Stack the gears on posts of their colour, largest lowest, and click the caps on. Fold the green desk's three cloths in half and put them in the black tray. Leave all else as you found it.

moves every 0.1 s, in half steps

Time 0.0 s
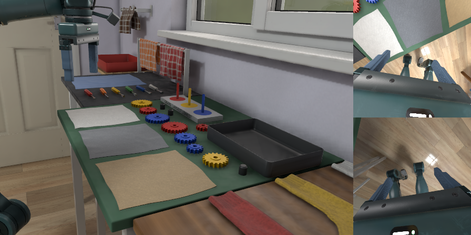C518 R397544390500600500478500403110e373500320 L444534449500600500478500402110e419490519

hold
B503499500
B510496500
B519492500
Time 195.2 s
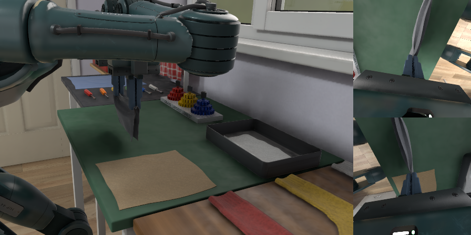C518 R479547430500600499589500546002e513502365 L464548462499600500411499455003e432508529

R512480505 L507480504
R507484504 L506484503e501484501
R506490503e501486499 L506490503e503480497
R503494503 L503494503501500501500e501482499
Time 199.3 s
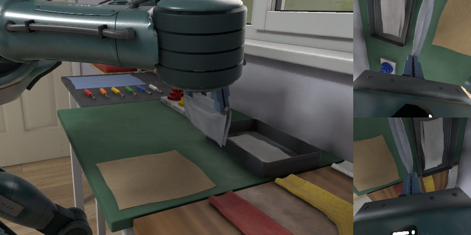C518 R530539408524596512586473544002e508500328 L515540440523597511414526456003e462497496

R575498500506500487500 L575498500506500487500
R575498509506500487500 L574498510505500486500
R572500519506500487500 L575498519505500486500e507492480
R571500526505500488500 L572500525506500487500e507492480
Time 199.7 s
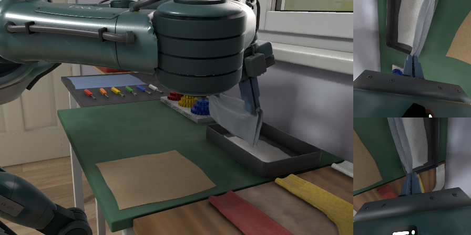C518 R546539409532593517583464542002e509501329 L531540441532593516417536457003e465496489

R569502528505500488500 L571502529505500488500e507496480
R568504529505500491500 L571504529504502490500
R565504529505500491500 L568502529505500491500
R560502530504500493500 L561504528504500493500
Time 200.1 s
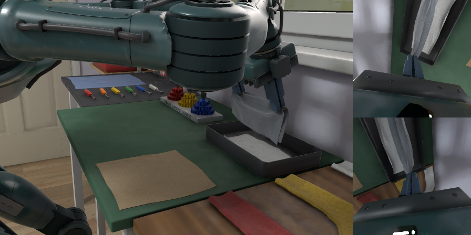C518 R561540415538590520581457541002e511501337 L546540447538591519419543459003e466495484

R552502529503500494500 L552504526503500494500
R545502525503500494500 L545502525501500496500
R538502521 L539502519501500496500
R529500516501500496500 L533502514
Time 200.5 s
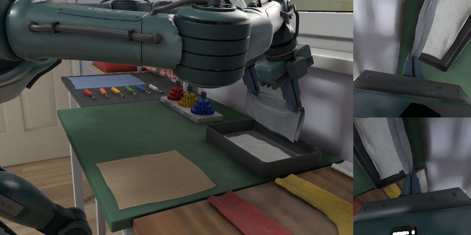C518 R571540420541589521579454540002e513502344 L556541453541589520421545459003e468496477

R523500513 L525502512
R516500509 L517500508500500497500
R512500505501500499500 L510500507
L506500503501500499500
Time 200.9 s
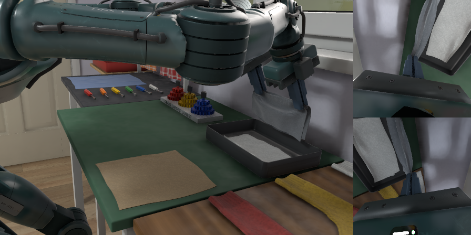C518 R575540423542588521579453540002e513502348 L560541455542589520421546459003e468497474

hold
hold
L499500501
hold
